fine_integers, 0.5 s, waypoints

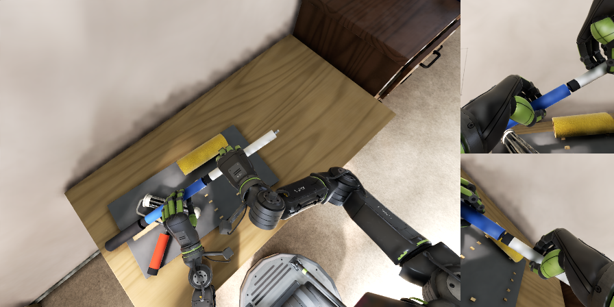R 572 -91 1001, 36 -30 -88, 93 4 36, 20, tips 15 30 124, 21 65 125, 5 64 125, -12 63 122, -28 61 109. L 602 64 937, 78 -54 -32, -48 -19 -86, 23, tips 15 -27 124, 21 -65 126, 4 -65 125, -12 -64 121, -27 -62 109. Base. Camera 387 64 1668, 29 -25 -92, -66 -76 0
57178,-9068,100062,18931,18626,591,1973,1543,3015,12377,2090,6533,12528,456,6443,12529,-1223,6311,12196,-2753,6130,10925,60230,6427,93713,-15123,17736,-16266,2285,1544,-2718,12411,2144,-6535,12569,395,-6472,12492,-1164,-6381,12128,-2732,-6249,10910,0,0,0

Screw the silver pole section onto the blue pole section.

57338,-8983,100223,21585,19422,-2392,511,1517,4471,11907,2029,5697,12311,470,6141,12428,-1217,6103,12090,-2724,6151,10915,60197,6362,93779,-15131,17728,-16300,782,1813,-6340,10901,2021,-4360,11777,488,-5599,12113,-1096,-5875,11931,-2669,-5968,10831,-5,9,0
